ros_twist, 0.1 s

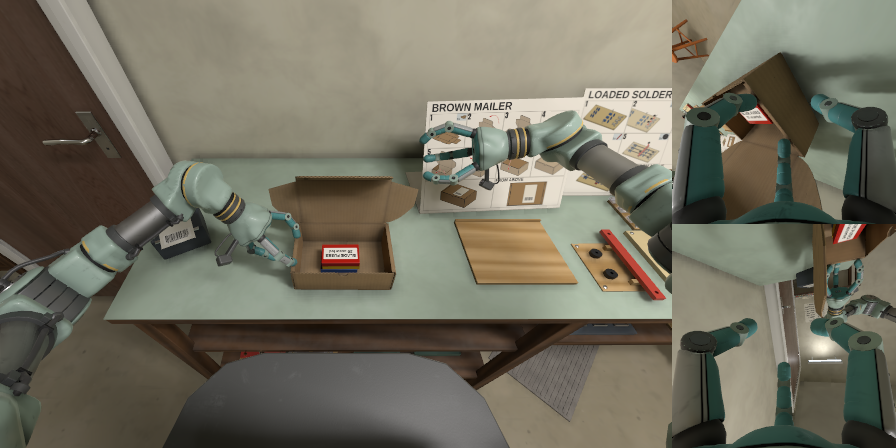R 626 -204 1084, 18 93 -33, -74 34 58, 69, tips 0 -43 147, 37 21 146, -36 21 147. L 490 115 928, -1 -57 -82, 1 82 -57, 70, tips 0 43 147, 37 -22 147, -38 -21 147. Base. Head 0 49. Camera 102 -1 1461, 66 0 -75, 0 -100 0

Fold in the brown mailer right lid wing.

right_twist: {linear: {x: 0.040, y: -0.029, z: -0.017}, angular: {x: 0.15, y: 0.54, z: -0.19}}
right_gripper: {position: 0.078}
right_thumb: {thumb_x: 0.000, thumb_y: -0.026, thumb_z: 0.000}
right_index: {index_x: 0.024, index_y: 0.014, index_z: 0.000}
right_middle: {middle_x: -0.026, middle_y: 0.014, middle_z: 0.000}
left_twist: {linear: {x: 0.000, y: 0.000, z: 0.000}, angular: {x: 0.00, y: 0.00, z: 0.00}}
left_gripper: {position: 0.073}
left_thumb: {thumb_x: 0.000, thumb_y: 0.000, thumb_z: 0.000}
left_index: {index_x: 0.000, index_y: 0.000, index_z: 0.000}
left_middle: {middle_x: 0.000, middle_y: 0.000, middle_z: 0.000}
cmd_vel: {linear: {x: 0.000, y: 0.000}, angular: {z: 0.00}}
head: {pan: 0.00, tilt: 0.00}
